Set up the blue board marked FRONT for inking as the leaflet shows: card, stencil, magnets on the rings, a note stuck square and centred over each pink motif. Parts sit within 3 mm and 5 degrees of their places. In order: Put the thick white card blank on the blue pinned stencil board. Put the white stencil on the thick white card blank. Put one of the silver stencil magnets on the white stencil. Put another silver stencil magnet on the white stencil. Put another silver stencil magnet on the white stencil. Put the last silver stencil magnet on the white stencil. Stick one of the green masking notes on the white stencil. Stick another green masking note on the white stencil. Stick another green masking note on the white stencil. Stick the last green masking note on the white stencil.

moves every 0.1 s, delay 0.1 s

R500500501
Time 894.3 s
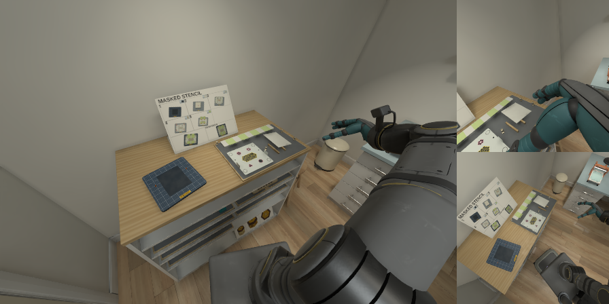C542 R582567349438558553566502575081t513490603i518589604m503590605e532548256

R500497501
R500491501e500491500
R500481501e500482500
R500473501e500474500
R500468501e500473501
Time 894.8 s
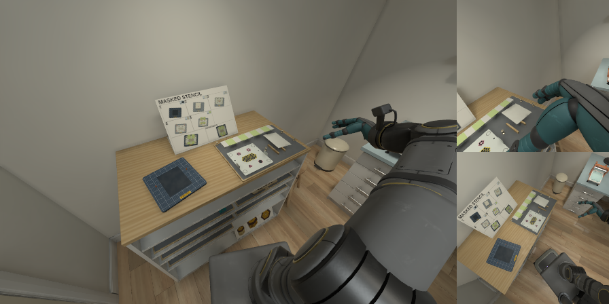C542 R582566349438558553566502575081t513490603i518589604m503590605e532547256

R500470501e500474501
R500473501e500474500
R501476501e500474500
R501481501e500474499
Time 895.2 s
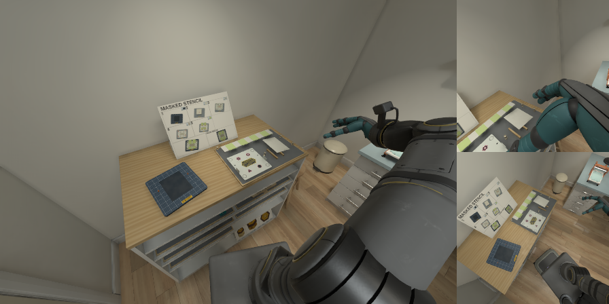C542 R582565349438558553566502575081t513490603i518589604m503590605e532547257

hold
hold
hold
R500499501
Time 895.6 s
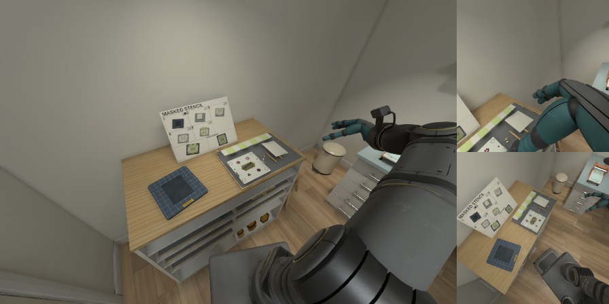C542 R582567349438558553566502575081t513490603i518589604m503590605e532548256

hold
hold
B501501501
B506504510
B515511526
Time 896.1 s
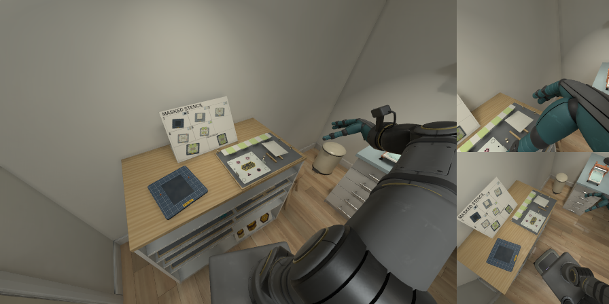C542 R582567349438558553566502575081t513490603i518589604m503590605e532548257

B526520544
B534527559
B539531568
B541533573
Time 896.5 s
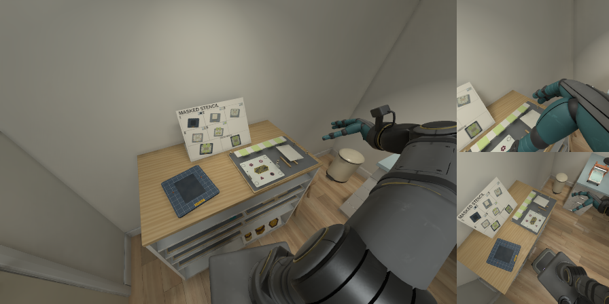C542 R582567349438558553566502575081t513490603i518589604m503590605e532548257

B541533571
B537529564
B530523552
B521516536
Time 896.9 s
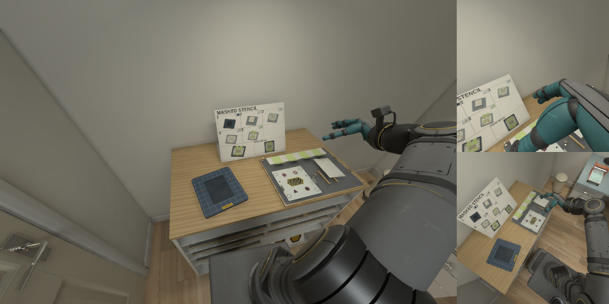C542 R582567349438558553566502575081t513490603i518589604m503590605e533548256

B510508518
hold
hold
hold
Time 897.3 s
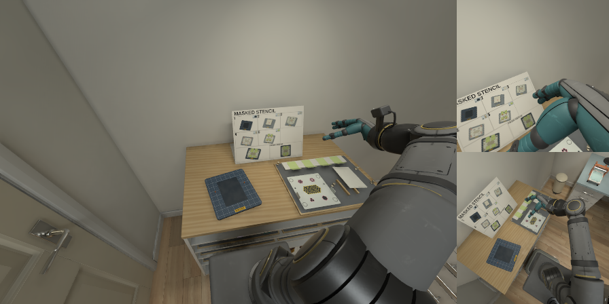C542 R582567349438558553566502575081t513490603i518589604m503590605e532548256

hold
hold
R503501503500501500500
R510504510501503498500
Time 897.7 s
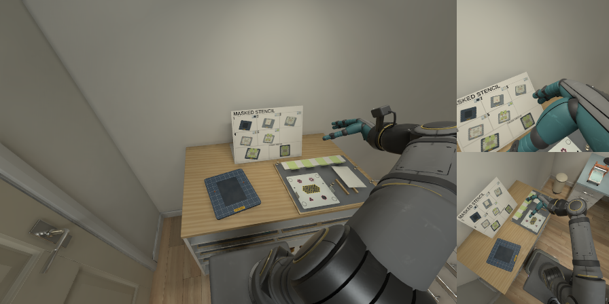C542 R582567349438558553566502575081t513490603i518589604m503590605e532548256

R521508522502506496500
R533515535503510494500
R546524546503515491500
R556534553502519488500
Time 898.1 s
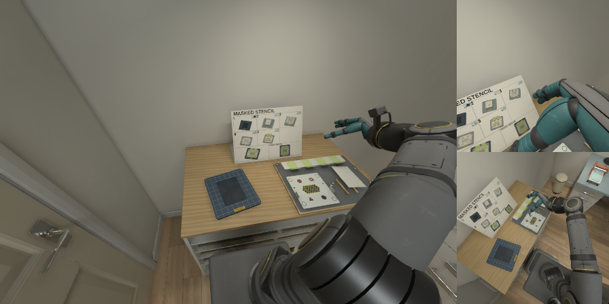C542 R590570356445559559572497570081t513490603i518589604m503590605e537548263

R564546556500523485500
R569557555497527482500
R570568550492530479500e525513557
R567576540487531476500e521519562
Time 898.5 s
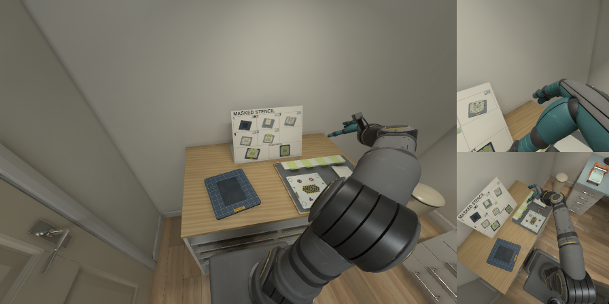C542 R609583373468566568584486552081t513490603i518589604m503590605e544549275

R560581529483532474500e515525564
R551581516479531473500e510531562
R540577504477529473500
R529569493475527474500
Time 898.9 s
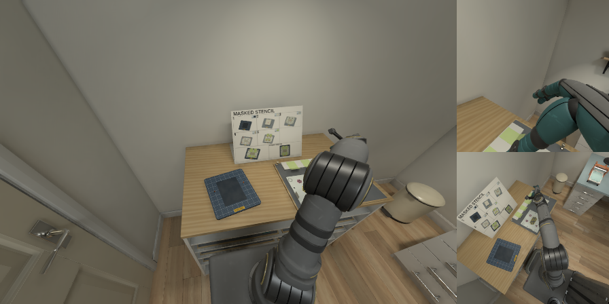C542 R632610384513580559591467525081t513489603i518589604m503590605e551556296

R520559486475524476500
R512547484477521479500
R506536483481517483500
R501525486485512487500
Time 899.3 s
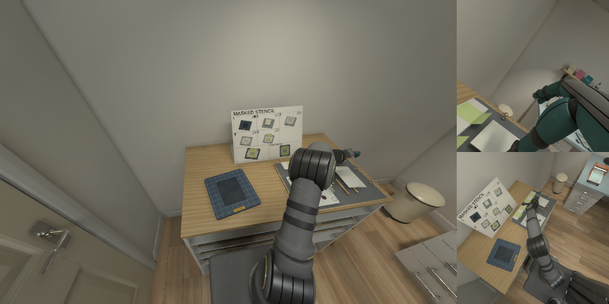C542 R642633379551583522583445511081t513490603i518589604m503590605e550571314

R500515490490508491500
hold
hold
hold
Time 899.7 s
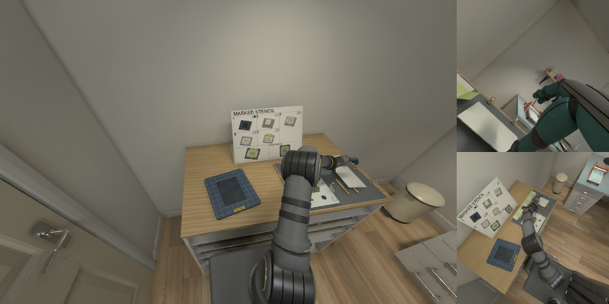C542 R642639375561579508578438510081t513490603i518589604m503590605e550574317

R500500500
hold
R500501500t500502501i500498501m500497500
R500504500t500508501i500492501m500492500
R500509500t500511501i500489501m500488500
R500513501t500512500i500488500m500488500
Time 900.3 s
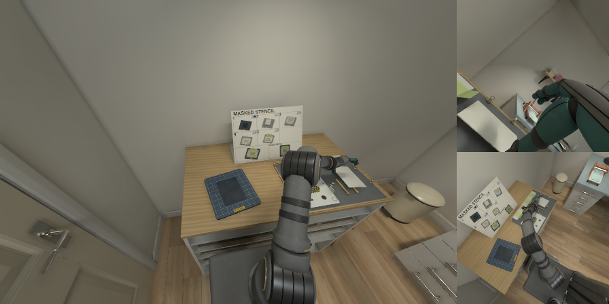C542 R642639375561579508578438510081t513492604i518586605m503586605e550575318

R501515501t500512500i500489500m500488500
R501515501t500512500i500489500m500488500
R501515501t500514500i500488500m500488500
R500514501t500513500i500488500m500488500
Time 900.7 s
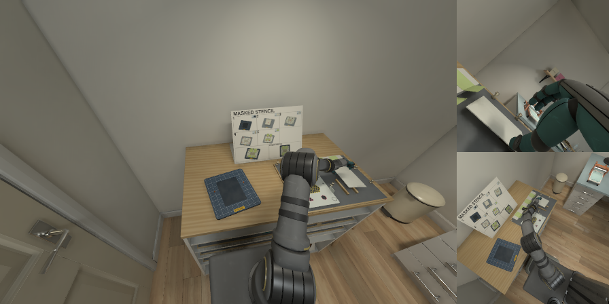C542 R643644375561579508578438510051t513508605i518570606m504571605e550577319

R500512501t500510500i500492500m500490500
R500508500t500506499i500495499m500497499
Rt500499500i500497500m500498500
Rt500500499
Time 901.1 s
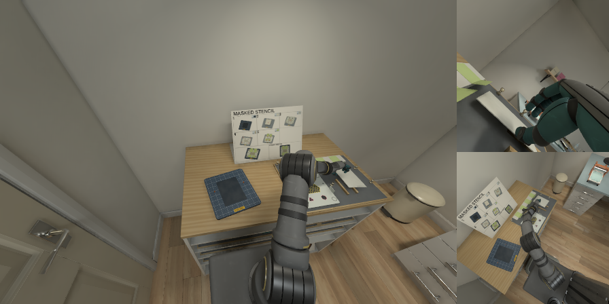C542 R643648375561579508578438510026t513520604i518559605m504559605e551580321

Rt501510497i500493498m500495499
R500500500t500501500i500499500m500498500
R501501500t500501501i500498500m500499500
R505508501t499496502i500501501m500499501
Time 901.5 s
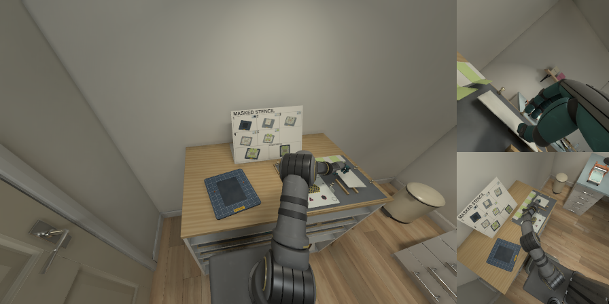C542 R643649375561579508578438510019t513524603i518555605m504556605e551580321

R509515501t500500501i500499500m500499500
R511520502t501512497i500492498m500495499
R510519502t500503500i500499500m500498500
R508515502t500506499i500498500m500498500
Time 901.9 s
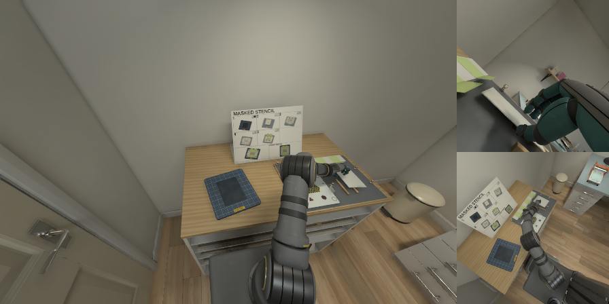C542 R645654376561579508578438510012t513528603i518551604m504553605e553585323

R505511501t499496501i500503501m500501500
Rm500501500
hold
R500500500
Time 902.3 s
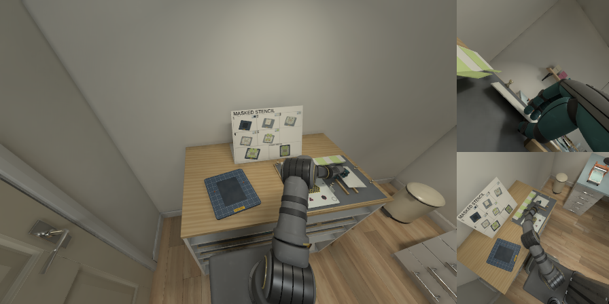C542 R647657376561579508578438510014t513526604i518553605m504554605e554588324

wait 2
R501499500
R502499500t500497501
R504499501
R506499501
R508500501
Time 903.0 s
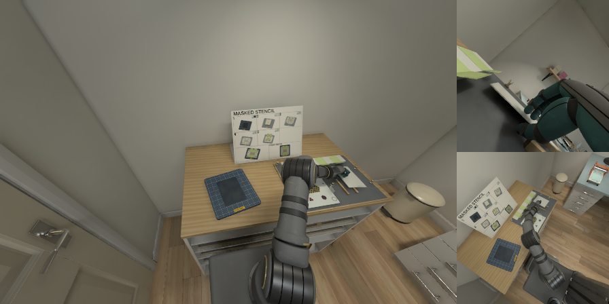C542 R648657376561579508578438510016t513525605i518553605m504554605e555588324

R509501501
hold
hold
hold
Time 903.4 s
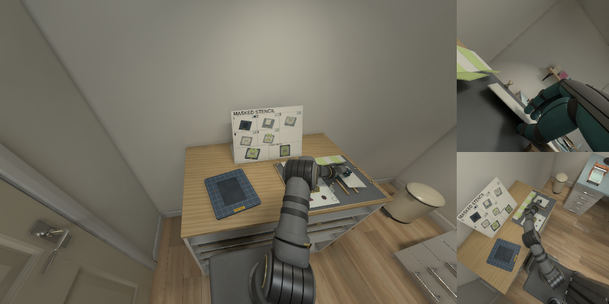C542 R650657376561579508578439510016t513525605i518553605m504554605e556589324

R501500500
hold
Rt500503500i500498500m500498500
Rt500506500i500495500m500496500
Rm500495500
Rt500506500i500495500m500495500
Rt500506500i500495500m500495500
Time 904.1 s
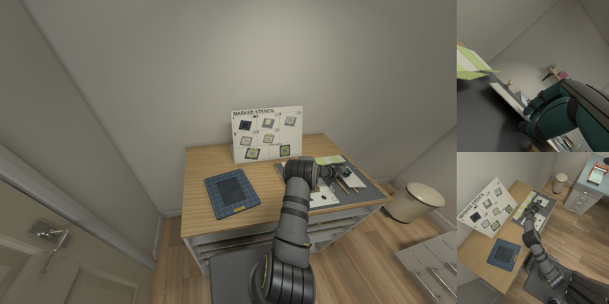C542 R650657376561579508578439510009t513529605i518550605m504550605e556589324

Rt500503499i500499500m500499500
Rt501507497i500497498m500498498
Rt501511495i499495497m500497497
R500499500t501510496m500497498
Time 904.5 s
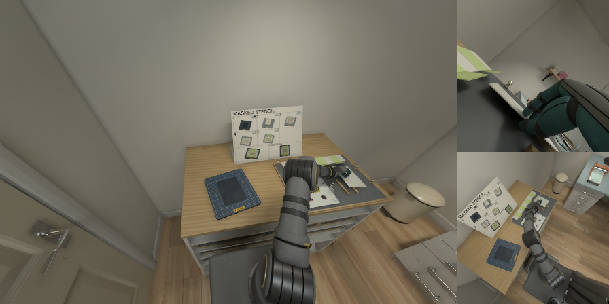C542 R650657376561579508578438510006t513531605i518548605m503550605e556589324

R501491500500500499500i500494498m500495498
R503481501501500497500t501508498
R505470501501500495500
R506464501501500494500
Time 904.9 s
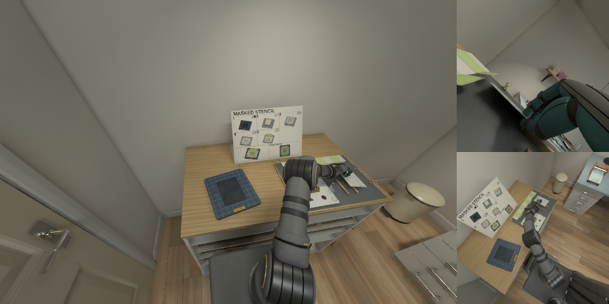C542 R651654376562578508577437510002t513533603i518547605m503549605e556588324

R506461501501500493500i499495498
R506461501501500493500
R506465501501500494500t500504499
R505471500500500495500
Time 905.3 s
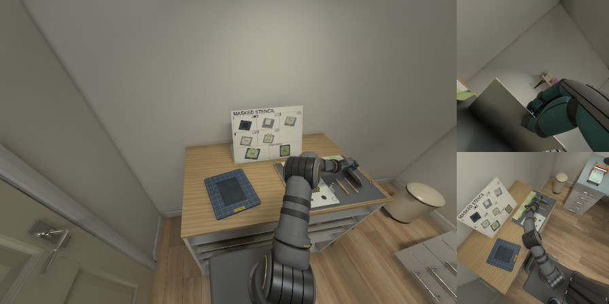C542 R653642377568573509572431509000t513536603i518546604m503547604e555583322

R503481500
R501491500500500498500i500495499
hold
hold
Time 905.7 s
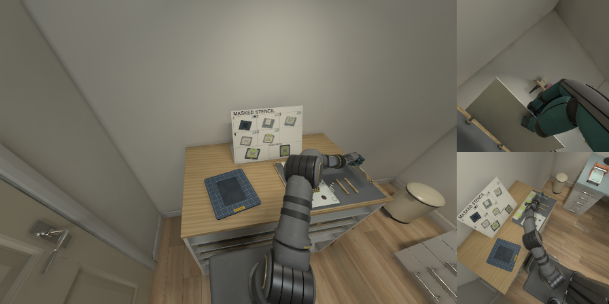C542 R655634377571570509569428509000t513536603i518546605m503547604e554581321

hold
R485493498500499500500
R468486496500498500500
R448479493500497501500
